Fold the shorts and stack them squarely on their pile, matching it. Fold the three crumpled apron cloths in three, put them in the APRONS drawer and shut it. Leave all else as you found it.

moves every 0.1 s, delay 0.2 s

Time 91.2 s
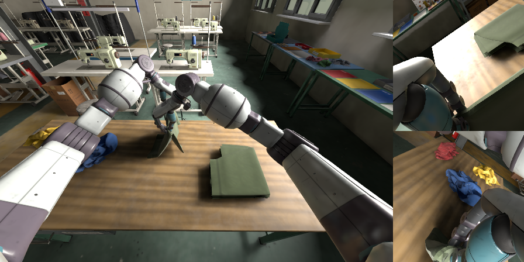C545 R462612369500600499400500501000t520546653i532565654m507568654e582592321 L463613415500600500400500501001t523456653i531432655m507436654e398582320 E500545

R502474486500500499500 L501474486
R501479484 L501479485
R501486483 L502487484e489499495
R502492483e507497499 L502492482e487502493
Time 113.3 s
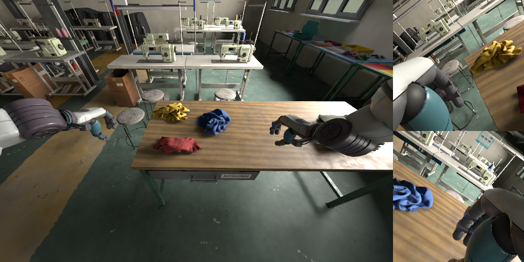C545 R590609350500597526500474597033t521531653i530585655m506585654e620459275 L402604355501599517499517401040t521472653i529412654m505411654e327542233 E500545

hold
hold
hold
hold
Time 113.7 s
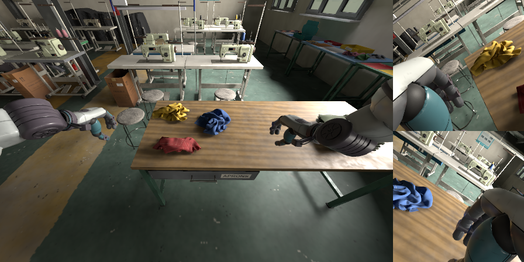C545 R590609350499597526500474597033t521531653i530585655m506585654e619459275 L402604355500599517499517401040t521472653i529412654m505411654e326542233 E500545

hold
R501500499500499500500
hold
R501500498500498500500
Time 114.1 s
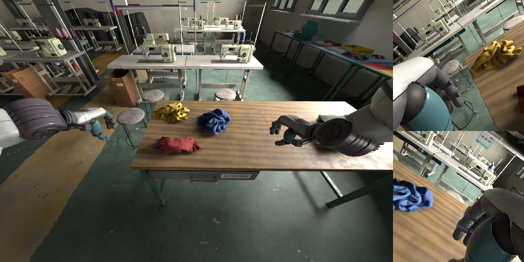C545 R590609350500597526500474597033t521531653i530585655m506585654e619459275 L402604355500599517499517401040t521472653i529412654m505411654e326542233 E500545

R501501497501497500500
R502501497501497500500e509503494
R502501496501496501500e508503494
R502500496501495501500e510503491
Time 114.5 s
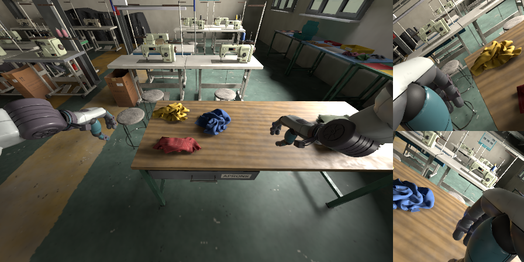C545 R591609350499596527498473596033t521531653i530585655m506585654e622460274 L402604355500599517499517401040t521472653i529412654m505411654e326542233 E500545

R502501495501495500500
R503501494501495500500
R503502492501494500500
R503502491501493500500e517507486
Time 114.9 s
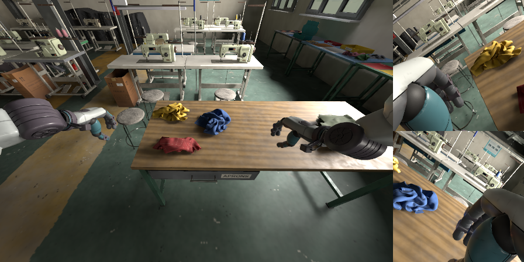C545 R591609348497596528492472596033t521531653i530585655m506585654e625461271 L402604355500599517499517401040t521472653i529412654m505411654e326542233 E500545

R502503490501492500500e516507486
R502504489501492500500e517509485
R502506487501491500500e519512484
R501505487502490500500e520512482
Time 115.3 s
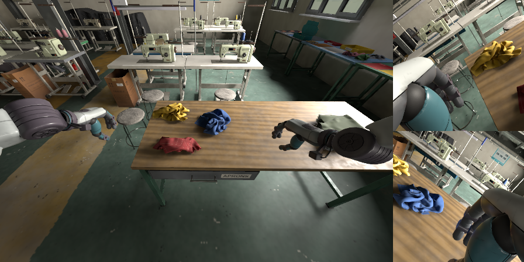C545 R592610344494595529481470594033t521531653i530585655m506585654e633465264 L402604355500599517499517401040t521472653i529412654m505411654e326542233 E500545

R501507485502490500500e520513482
R501510483501490500500
R500509482501489499500
R499510481502488499500
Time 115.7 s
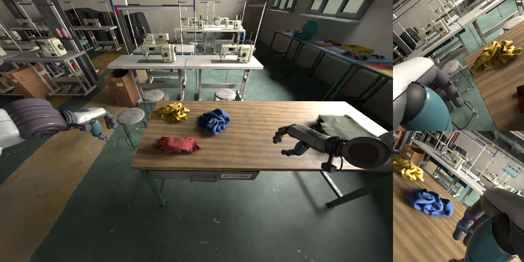C545 R592612339491595531470468590033t521531653i530585655m506585654e639469259 L402604355500599517499517401040t521472653i529412654m505411654e326542233 E500545

R498512479502488499500
R498514478502488499500
R497516477502487498500e520522481
R495518477502487498500e521526479
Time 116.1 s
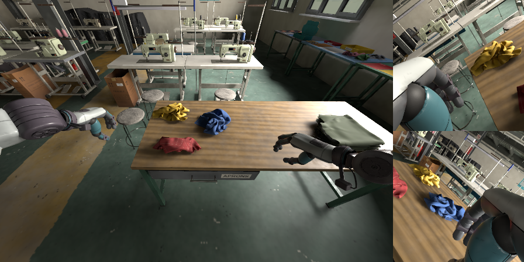C545 R592616331487594532455466583033t521531653i530585655m506585654e648476250 L402604355501599517499517401040t521472653i529412654m505411654e326542233 E500545

R494519476502486498500e520527480
R493520475503486497500e519528480
R492520474504486497500e518529480
R491523474504485497500e518532480
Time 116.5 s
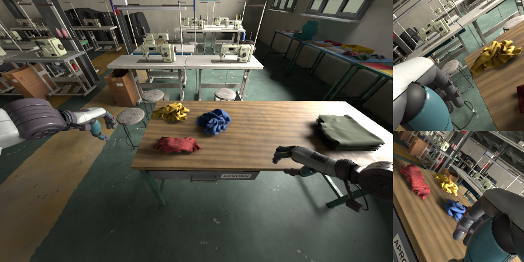C545 R589624320484593533437465570033t521531653i530585655m506585654e658489240 L402604355501599517499517401040t521472653i529412654m505411654e326542233 E500545

R490524474504485496500e516533482
R488525474504485496500e514535484
R487526475504485496500e513535485
R486527475505485495500e512535485
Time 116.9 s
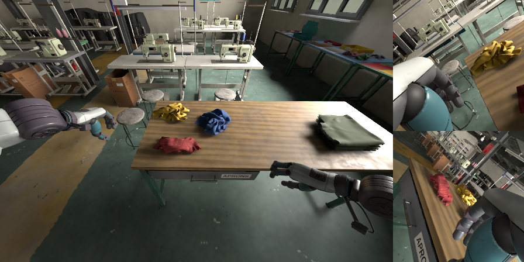C545 R585632311482592535424465555033t521531653i530585655m506585654e663499233 L402604355500599517499517401040t521472653i529412654m505411654e326542233 E500545

R484527476506485494500e510537487
R482528477506485495500e509539489
R481529479507485495500e508539491
R480529481508485494500e506541491
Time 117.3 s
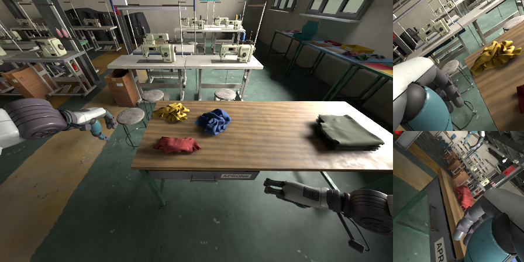C545 R579643301481590539412467534033t521531653i530585655m506585654e668515227 L402604355500599517499517401040t521472653i529412654m505411654e326542233 E500545

R479529482508485494500e504542493
R477527485509486494500e503541494
R476526487510487494500
R474525489511487494500
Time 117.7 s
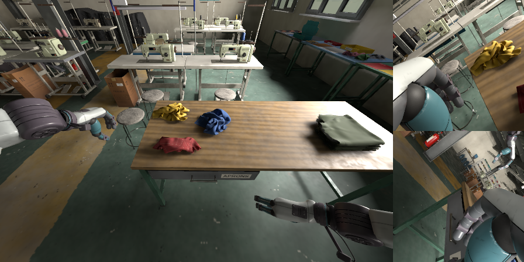C545 R571655293479587545405472510033t522531653i530585655m506585654e671532222 L402603355500599517499517401040t521472653i529412654m505411654e326542233 E500545

R472524491512487494500
R471522494512488494500
R471521497512490494500
R471520501511493494500
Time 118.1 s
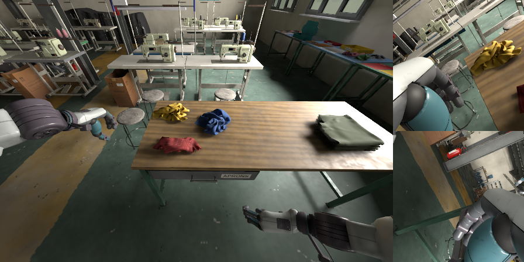C545 R560666289477580555403480488033t522531653i530585655m506585654e671551221 L402604356500599517499517401040t521472653i529412654m505411654e326542233 E500545

R471522504510497494500
R473522510508502494500e488546506
R477522515504509496500e486545508
R481519523502516498500e484544507
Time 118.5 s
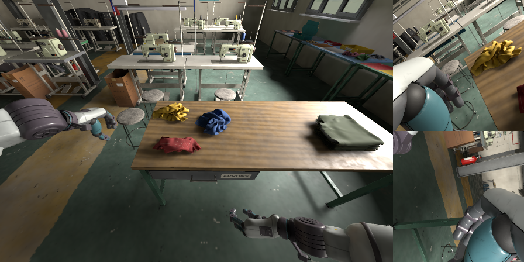C545 R548674290478572565403492476033t522531653i530585655m506585654e667569222 L402604356500599517499517401040t521472653i529412654m505411654e326542233 E500545

R485518524500521500500e482543503
R489515526499525503500e481541502
R492511525499527506500e482538501
R494507524499527508500e482535499
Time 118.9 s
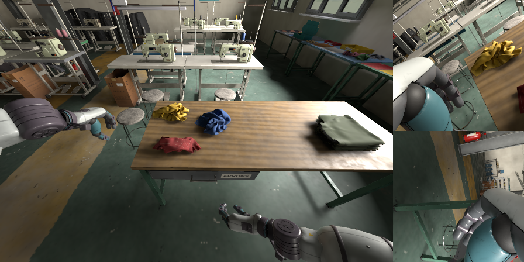C545 R540684300497571571400496499033t522531653i530585655m506585654e659592224 L402604356500599517499517401040t521472653i529412654m505411654e326542233 E500545

R495504523500527510500e481533498
R496501521502526511500e481531498
R496499519503525512500e480530497
R495497517504524513500e480529497
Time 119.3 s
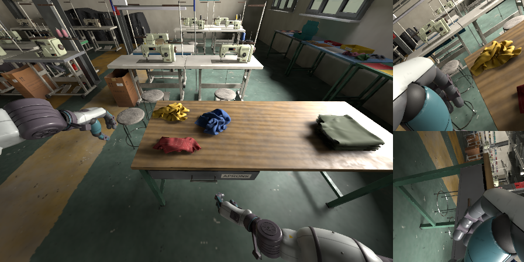C545 R538686309513572568406486532033t522531653i530585655m506585654e653602225 L402604355500599517499517401040t521472653i529412654m505411654e326542233 E500545

R494494516505523515500e479528497
R493493513505522516500e479527497
R491492512505520516500e478525497
R489492509505518516500e478524497
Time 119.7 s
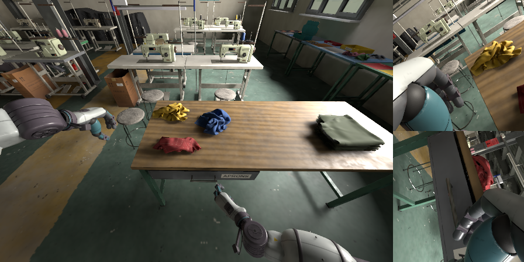C545 R536685316521573565427467560033t522531653i530585655m506585654e645614224 L402604355500599517499517401040t521472653i529412654m505411654e326542233 E500545

R487493507505516516500e478523496
R485494504505513516500e478523496
R483493503505511515500e479521496
R482494501505509514500e479519497
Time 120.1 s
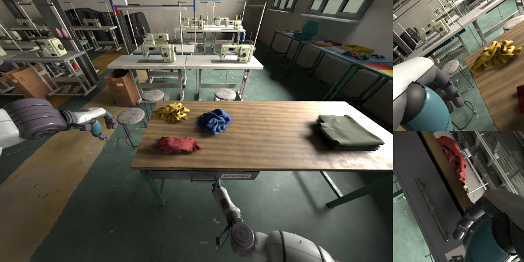C545 R532682321521574564455449573033t522531653i530585655m506585654e637624223 L402604355500599517499517401040t521472653i529412654m505411654e326542233 E500545

R482493502505508514500e480517497
R482495501504506513500e482515497
R482496500503505511500e484514498
R483495499502503510500e485512498
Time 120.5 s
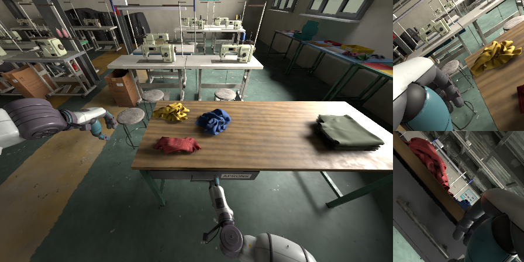C545 R524678322514573567477436574033t522531653i530585655m506585654e628632222 L402604355500599517499517401040t521472653i529412654m505411654e326542233 E500545

R485496499502503509500e487510498
R487496499502502508500e488508498
R488496500502502507500e490507499
R490497499501502506500e491506499
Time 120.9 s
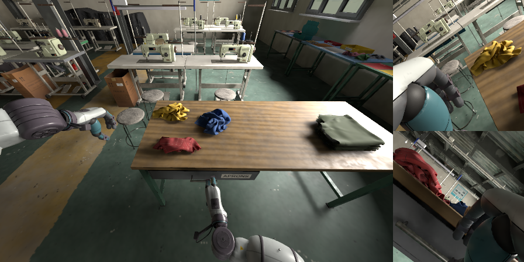C545 R517676322507572569492432572033t522531653i530585655m506585654e622636221 L402604355500599517499517401040t521472653i529412654m505411654e326542233 E500545

R492498500501501505500
R495498500501501503500
R497499500
R499500499500500501500
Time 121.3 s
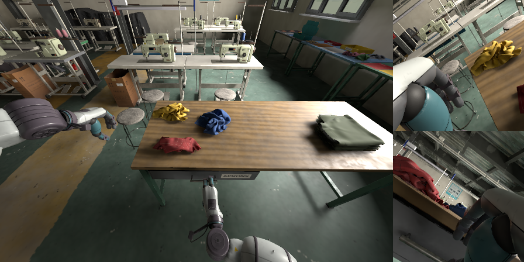C545 R513675322502571570500430571033t522531653i530585655m506585654e618639221 L402604355500599517499517401040t521472653i529412654m505411654e326542233 E500545

R500500500
R500500500
hold
Ri500499500
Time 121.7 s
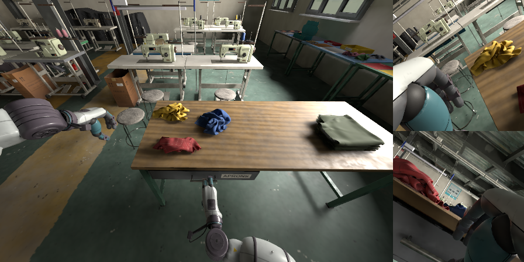C545 R512675322501571571501429571033t522531653i530585655m506585654e618639221 L402604355500599517499517401040t521472653i529412654m505411654e326542233 E500545

R499503501501500500500t500503500i500497500m500497500
R497506504502500500500t500505499i500497499m500499499
R495512508503500500500t500499500i500499500m500500501
R494516511504500500500t500501500i500499500m500498500
R495519513505500500500t500507499i500495499
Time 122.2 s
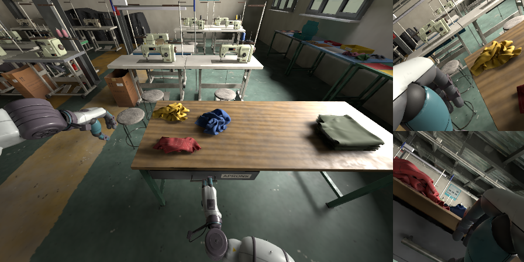C545 R511676323501570571501429570029t522533653i530582654m506583654e617640221 L402604355500599517499517401040t521472653i529412654m505411654e326542233 E500545

R496518515505500500500t500499501i500500501m500499500
R499517517t500498500i500501500e491505511
R500516518501500500500t500497501i500502501m500500501e493503513
R500513515m500499500
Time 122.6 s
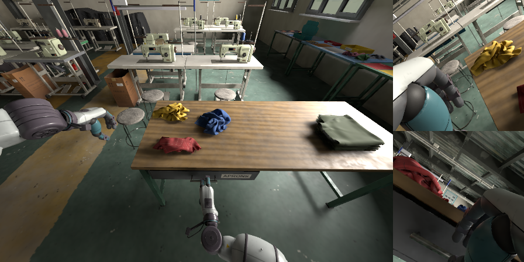C545 R509684329501565576501424565025t522536653i530580655m506582654e611643224 L402604355500599517499517401040t521472653i529412654m505411654e326542233 E500545

R500508511500500500500m500499500
R500504506
hold
hold
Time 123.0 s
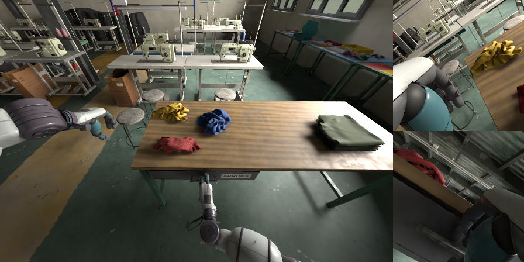C545 R509688334501564577501423564027t521534653i530581655m506582655e609644227 L402604355500599517499517401040t521472653i529412654m505411654e326542233 E500545

Rt500501500i500498500m500499500
Rt500505500i500494500m500495500
Rt500505500i500494500m500494500
Rt500505500i500493500m500494500
Rt500505500i500493500m500494500
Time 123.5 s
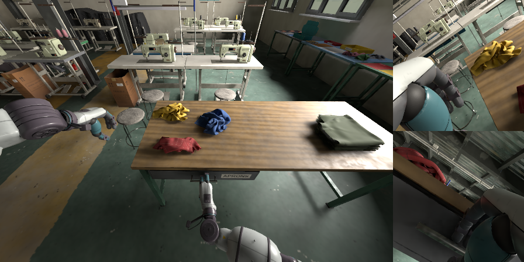C545 R509689335501564577501423564024t522535653i530579655m506580655e609644227 L402604355500599517499517401040t521472653i529412654m505411654e326542233 E500545

Rt500505500i500493500m500494500
Rt500505500i500498500m500494500
Rt500505500i500499499m500500499
Rt500509497i500490497m500496498
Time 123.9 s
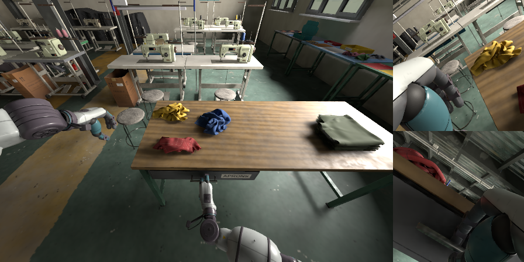C545 R509688335501564577501423564010t522542653i530572656m506573655e609644227 L402604355500599517499517401040t521472653i529412654m505411654e326542233 E500545

Rt502522492i499481493m501491496
Rt504532485i499473488m501486493
Rt504534484i499473487m501486493
Ri499473488
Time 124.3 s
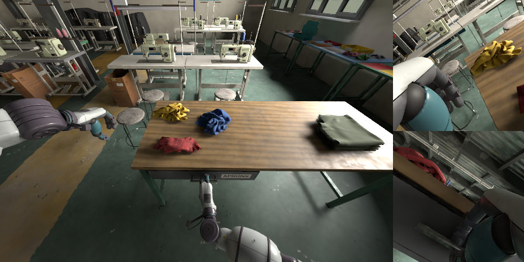C545 R509689335502564577501423564004t522546653i530570655m506571654e609644227 L402604355500599517499517401040t521472653i529412654m505411654e326542233 E500545

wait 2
Rt504534485
hold
R500499500 B499500500
R500500502 B497500500
R499499503 B496500500
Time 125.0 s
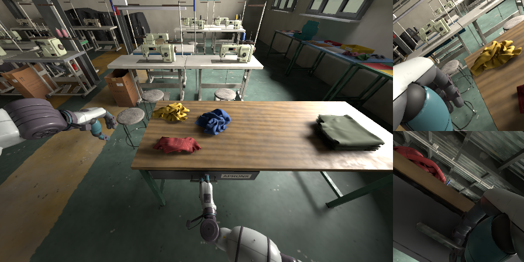C545 R509689335502564577501423564004t522546653i532569655m506571654e609644227 L402604355500599517499517401040t521472653i529412654m505411654e326542233 E500545

R499499504 B494500500
R499499506 B493500500
R500499507 B492500500
R500499508 B491500500
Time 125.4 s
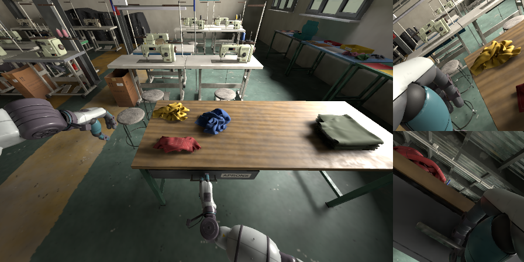C545 R509689337502564576501424564003t523546653i532569655m506570654e609644228 L402604355500599517499517401040t521472653i529412654m505411654e326542233 E500545

R499499509 B490500500
R499499511 B489500500
R499499512 B488500500
R500499513e499499510 B486500500
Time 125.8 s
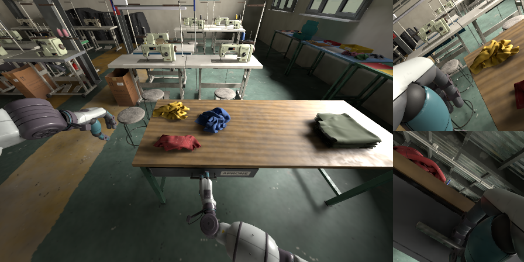C545 R509689340502564576501424564003t523546653i532568655m506570654e608645230 L402604355500599517499517401040t521472653i529412654m505411654e326542233 E500545

R500498513e499499511 B485500500
R500498514e498500510 B485500500
R500498514e497500509 B485500500
R500498515e497500510 B484500501
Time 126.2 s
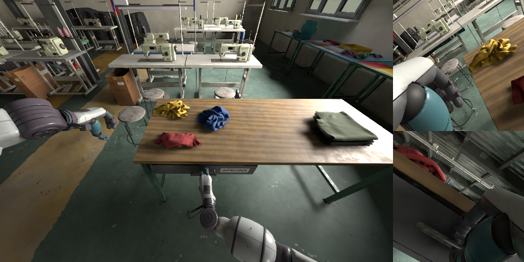C545 R509689346502564576501424564002t522546652i532567655m506569654e607645233 L402604355500599517499517401040t521472653i529412654m505411654e326542233 E500545

R500498516 B483500501
R499498517 B482500500
R499497517 B482500500
R499497517 B482500500
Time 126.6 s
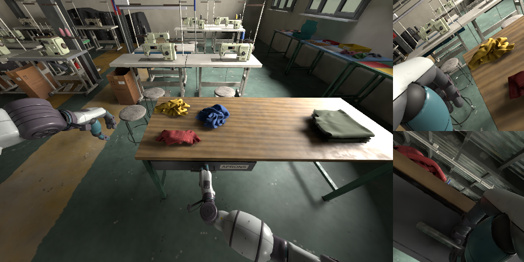C545 R510689352502564576501424564001t522546652i532567655m506569653e606645237 L402604355500599517499517401040t521472653i529412654m505411654e326542232 E500545

R499497517t505534484i496476488m500490495 B482500500
R499497517 B482500500
R499497517e497498513 B483500500
R499497517 B483500500
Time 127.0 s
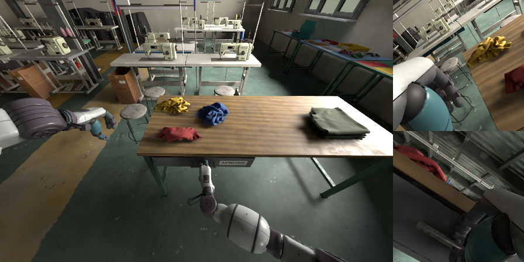C545 R510689360502565576501424564000t522546652i532566654m506568653e603645241 L402604355500599517499517401040t521472653i529412654m505411654e326542233 E500545

R499497517 B483500500
R499496517 B483500500
R500496516 B483500501
R500495515 B484500501
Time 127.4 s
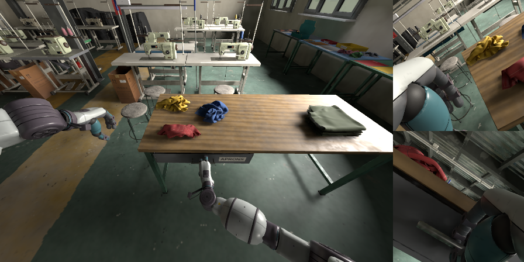C545 R510690367502565576501424565000t522547652i532565654m505567653e601645246 L402604355500599517499517401040t521472653i529412654m505411654e326542232 E500545

R499495514 B485500500
R498495514 B486500500
R499495513e497497511 B486500500
R499495512m501493497e498497510 B487500500
